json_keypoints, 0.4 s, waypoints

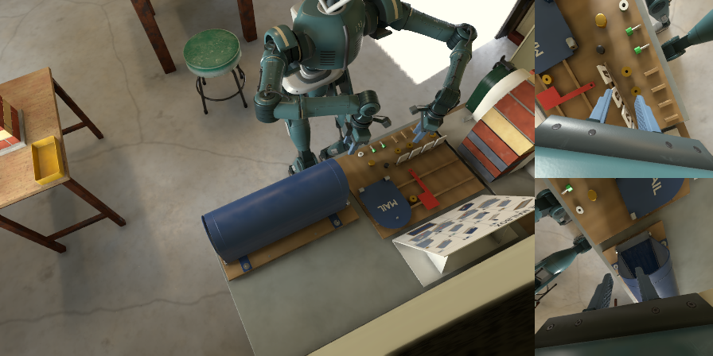R 452 -151 1031, -1 -16 -99, 97 -24 3, 40. L 456 180 879, -4 -23 -97, -77 62 -12, 40. Base. Camera 965 -609 2023, -47 13 -87, 42 91 -9
{"right": {"points": [453.2, -131.9, 1149.7, 423.1, -144.1, 1030.3, 481.4, -158.7, 1032.2]}, "left": {"points": [459.9, 207.9, 996.0, 432.5, 198.6, 875.7, 478.9, 161.1, 883.1]}, "base": [0.0, 0.0, 0.000]}

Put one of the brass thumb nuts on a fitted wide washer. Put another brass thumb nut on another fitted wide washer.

{"right": {"points": [453.2, -132.7, 1149.9, 423.1, -144.7, 1030.5, 481.4, -159.3, 1032.4]}, "left": {"points": [459.8, 207.2, 996.0, 432.4, 198.0, 875.7, 478.8, 160.5, 883.0]}, "base": [-9.6, 22.0, 0.000]}
